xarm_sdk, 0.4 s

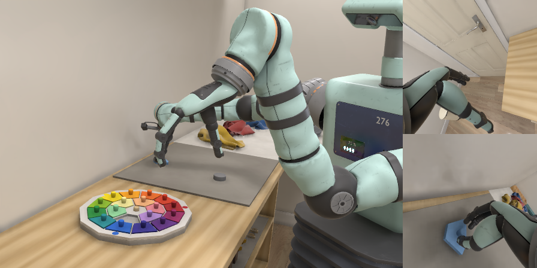R 225 -796 44, 0 0 -100, -46 -89 0, 24, tips 13 21 104, 20 58 105, 5 57 105. L 575 53 326, 0 0 -100, -100 0 0, 81, tips 13 10 103, 18 -89 104, 3 -89 105. Base. Camera 859 560 504, -49 -84 -24, -87 49 8
right.set_servo_cartesian([224.7, -796.3, 43.7, -179.8, -0.1, -27.2])
right.set_gripper_position(254)
right.move_thumb(13.0, 20.9, 104.0)
right.move_index(20.5, 58.0, 104.8)
right.move_middle(4.9, 57.3, 105.0)
left.set_servo_cartesian([575.1, 53.2, 326.4, 179.9, 0.1, -90.0])
left.set_gripper_position(850)
left.move_thumb(12.7, 10.3, 103.3)
left.move_index(17.8, -89.0, 104.3)
left.move_middle(3.4, -89.5, 105.3)
base.move(0.0, 0.0, 0.0)

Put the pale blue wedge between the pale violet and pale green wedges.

right.set_servo_cartesian([226.0, -796.1, 30.1, -179.8, -0.1, -27.1])
right.set_gripper_position(133)
right.move_thumb(13.1, 26.2, 104.0)
right.move_index(20.5, 52.4, 104.9)
right.move_middle(5.9, 50.5, 105.0)
left.set_servo_cartesian([575.3, 52.9, 326.3, 179.9, 0.1, -90.0])
